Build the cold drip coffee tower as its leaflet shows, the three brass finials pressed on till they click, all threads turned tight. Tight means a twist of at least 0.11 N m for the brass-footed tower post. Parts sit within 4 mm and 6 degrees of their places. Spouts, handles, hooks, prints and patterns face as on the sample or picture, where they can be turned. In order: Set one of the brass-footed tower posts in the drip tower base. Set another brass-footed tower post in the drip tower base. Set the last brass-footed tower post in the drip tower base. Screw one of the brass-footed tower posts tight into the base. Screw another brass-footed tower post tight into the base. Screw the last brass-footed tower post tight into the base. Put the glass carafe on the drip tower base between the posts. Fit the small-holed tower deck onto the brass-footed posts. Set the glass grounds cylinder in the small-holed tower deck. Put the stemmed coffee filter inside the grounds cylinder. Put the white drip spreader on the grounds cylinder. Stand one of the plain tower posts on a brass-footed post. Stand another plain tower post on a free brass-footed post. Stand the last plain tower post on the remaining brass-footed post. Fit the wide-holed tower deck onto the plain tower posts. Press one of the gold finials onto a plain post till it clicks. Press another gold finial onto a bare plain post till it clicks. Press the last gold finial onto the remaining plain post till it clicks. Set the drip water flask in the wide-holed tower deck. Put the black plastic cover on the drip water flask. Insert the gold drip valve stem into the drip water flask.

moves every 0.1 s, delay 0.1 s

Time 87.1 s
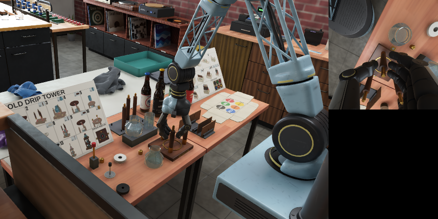C527 R524658507500600500400500492027t500474676i530523678m500524678r470523678e560486466

R500500500500445500500
R501500501500445500500
R500500500500445500500
R500500500499445500500
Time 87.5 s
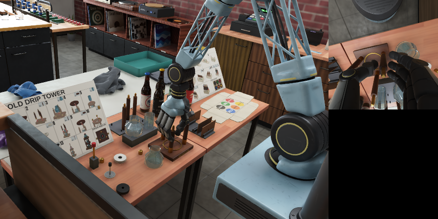C527 R524657507500600500436500423027t500474676i530523678m500524678r470523678e568486473

R500500500499445500500t500503500i500497500m500498500r500498500
R500500501500445500500t500505500i500495500m500495500r500495500
R500500500500453501500t500505500
R500500500500474501500t500505500i500495500m500495500r500495500
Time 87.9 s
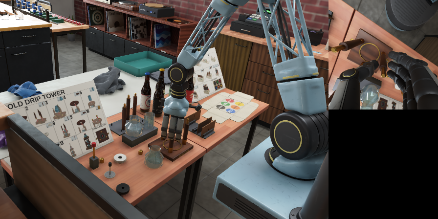C527 R524657507501600500499500400021t500477676i530520678m500521678r470521678e575488480

R501500500500492500500t500503499i500499500m500499500r500499500
Rt500513495i500494498m500493498r500494498
Rt500522490i500489496m500488496r500489496
R500500500500509500500t500522490i500490496m500488496r500490496e494499496
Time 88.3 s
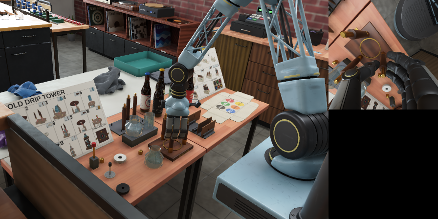C527 R524658507500600500514500401015t500481675i530515677m500519678r470516677e576488481

R500500499500529500500t500520491i500493497m500486495r500493497
R500499498500547500500t500516493i500498499r500498499
R500499498500555500500t500514495i500501501m500487496r500501501
R499499498500556500500t500512495m500488496
